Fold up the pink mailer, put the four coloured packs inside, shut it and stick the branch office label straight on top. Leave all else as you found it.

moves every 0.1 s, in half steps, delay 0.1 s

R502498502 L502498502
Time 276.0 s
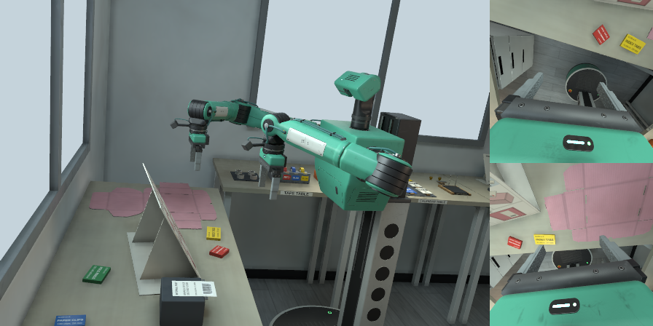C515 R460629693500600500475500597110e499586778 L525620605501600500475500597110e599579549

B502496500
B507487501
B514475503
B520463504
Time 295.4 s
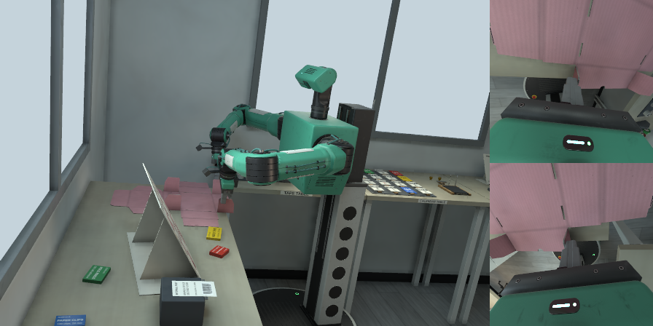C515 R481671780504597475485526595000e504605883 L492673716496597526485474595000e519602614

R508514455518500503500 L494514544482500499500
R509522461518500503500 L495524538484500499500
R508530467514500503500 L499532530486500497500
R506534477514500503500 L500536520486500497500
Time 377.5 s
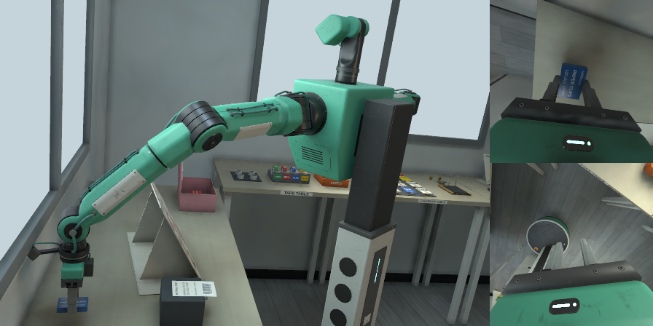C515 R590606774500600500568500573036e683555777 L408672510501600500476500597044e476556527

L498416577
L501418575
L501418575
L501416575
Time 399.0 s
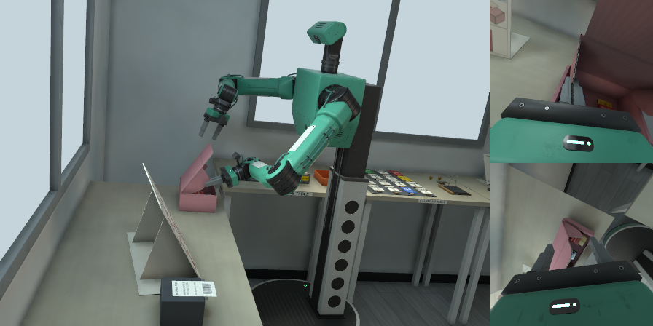C515 R464617774471596497574524563073e483568867 L471657723410536476470489595003e543618648

R478492455497532483500
R475500447497532483503
R474506440497532483500
R473512434497532485503
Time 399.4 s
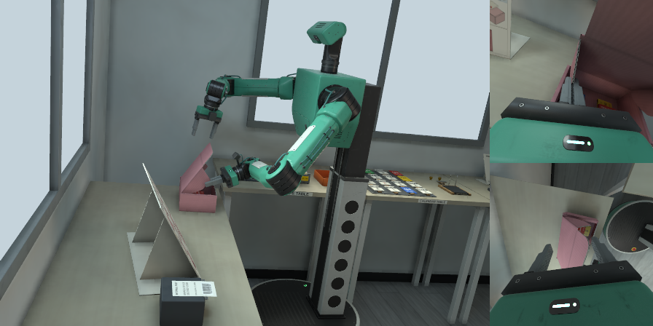C515 R460616765483598500588515545079e479569857 L471657723410536476470489595003e543618648

R473514434497532485500
R477514437497532485500
R494520446498528487500
R515528460497520491500
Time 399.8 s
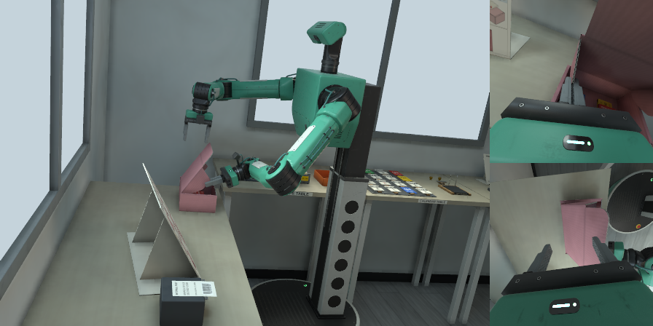C515 R454620749497600501598503520082e476573838 L471657723410536476470489595003e543618648

R536538482499510496500
R549548501498504498500
R548556507
R537564507500500502497
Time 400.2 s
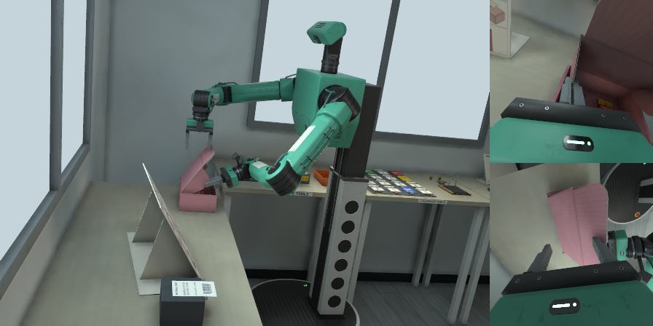C515 R460627745500600500599500512082e477577837 L472658723410536476471490595003e543619648

R524560504
R511550504500498498500
R504540503501498486500
R496538501502500476484
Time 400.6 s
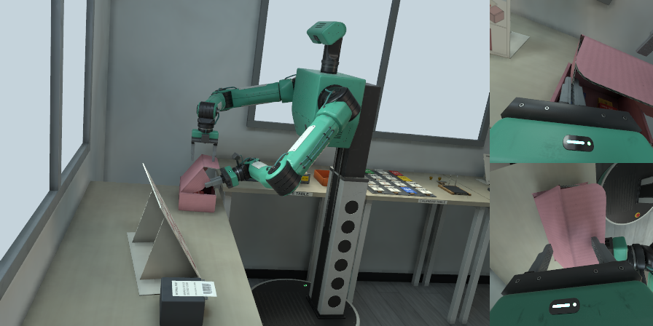C515 R465639746503600500599497513079e479584838 L471658723410536476471490595003e543618648

R490530500503500474500
R490522500504500480500
R493514503502500490500
hold
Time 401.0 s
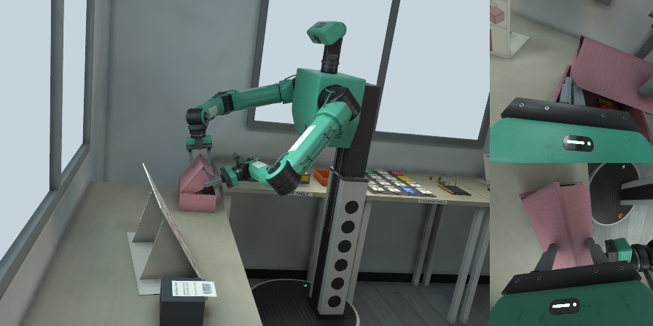C515 R463645746519598502597480512063e479587834 L471657723410536476471490595003e543618648

hold
R500502502 L502498502500500500509
hold
L506498503
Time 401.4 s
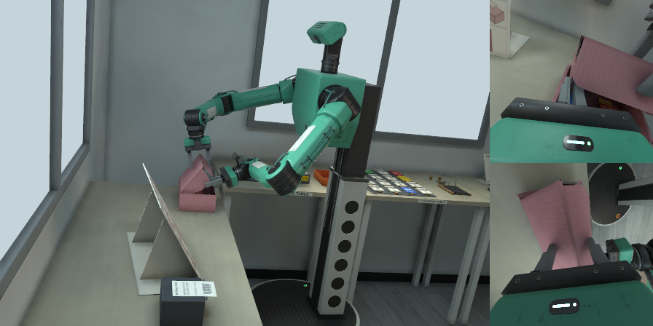C515 R463645746521598502597479512064e479587834 L471657723410536476471490595012e543618648

L521492506e498500500
L539484509e501500496
L542482506498508498500
L535488498495518495497
